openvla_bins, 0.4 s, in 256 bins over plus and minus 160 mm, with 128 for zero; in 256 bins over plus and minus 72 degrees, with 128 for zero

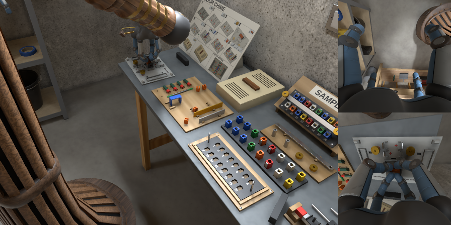R -105 -268 1417, 6 83 55, 36 -53 77, 16, tips 0 -19 173, 18 -8 176, -7 17 176, -18 4 173. L -837 -480 1318, 0 75 66, 98 14 -16, 195, tips 0 110 179, 110 0 179, 0 -110 179, -110 0 179. Base. Camera 788, 0 -75 -66

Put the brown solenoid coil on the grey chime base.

126 132 131 129 127 127 2 128 128 128 128 128 128 128 128 128 128 128 128 128 128 128 128 128 128 255 128 128 128 128 128 128 128 128 128 128 128 128 128 128 128
